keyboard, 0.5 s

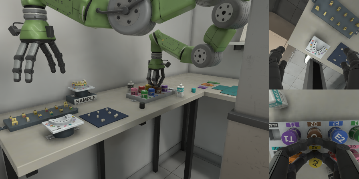R 121 240 1015, 0 100 1, -71 1 -71, 0, tips 19 -6 141, 18 6 142, -18 7 143, -18 -6 143. L -276 96 551, 1 100 0, 23 0 97, 126, tips 18 74 147, 18 -74 147, -18 -74 147, -18 74 147. Base. Camera 304, 0 26 97, 100 -1 0

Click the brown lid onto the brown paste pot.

R> a3 r28 w2 z22 thumb 0 -16 3 index 0 19 4 middle 0 20 4 ring 0 -21 4 L> a1 w1
